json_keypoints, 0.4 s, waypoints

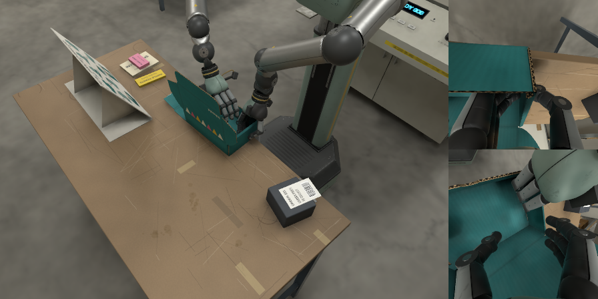R 572 34 113, 5 56 -82, 9 82 57, 76, tips 0 -48 145, 23 46 147, 0 46 147, -23 46 147. L 526 118 38, 37 10 -92, -9 99 7, 5, tips 0 13 144, 23 -10 145, 0 -10 145, -23 -9 147. Base. Camera 1143 723 1053, -39 -47 -79, -78 63 1
{"right": {"points": [566.2, -33.5, 212.2, 567.4, -5.1, 86.1, 576.0, 73.6, 140.4], "thumb": [0.0, -47.7, 145.1], "index": [23.0, 46.1, 146.9], "middle": [0.0, 46.1, 147.1], "ring": [-23.0, 46.4, 146.8]}, "left": {"points": [481.6, 106.4, 148.9, 525.1, 130.2, 38.9, 527.3, 105.7, 37.2], "thumb": [0.0, 12.6, 143.7], "index": [23.0, -10.3, 145.4], "middle": [0.0, -9.8, 145.2], "ring": [-23.0, -9.0, 146.7]}, "base": [0.0, 0.0, 0.000]}

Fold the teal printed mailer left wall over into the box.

{"right": {"points": [574.2, 6.2, 185.7, 576.0, 33.1, 58.6, 584.8, 114.9, 115.3], "thumb": [0.0, -50.2, 144.6], "index": [23.0, 48.1, 146.9], "middle": [0.0, 48.2, 147.1], "ring": [-23.0, 48.1, 146.8]}, "left": {"points": [481.7, 106.7, 148.8, 525.4, 128.5, 38.7, 527.2, 108.4, 37.3], "thumb": [0.0, 0.3, 138.4], "index": [23.0, -5.2, 143.3], "middle": [0.0, -3.9, 142.9], "ring": [-23.0, 0.7, 142.8]}, "base": [0.2, 0.1, 0.000]}
